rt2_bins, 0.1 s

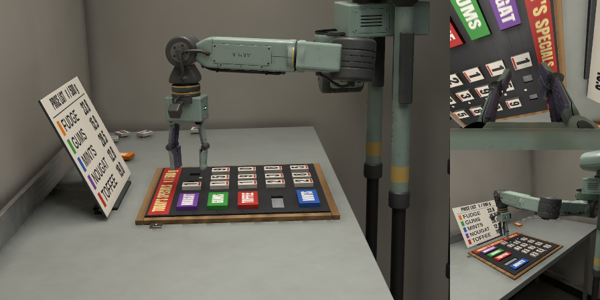R 624 307 73, 0 1 -100, 94 -34 -1, 52. Base. Camera 594 1932 485, -3 -97 -23, -100 4 -4

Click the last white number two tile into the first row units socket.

0 128 106 128 128 129 118 145 128 128 128
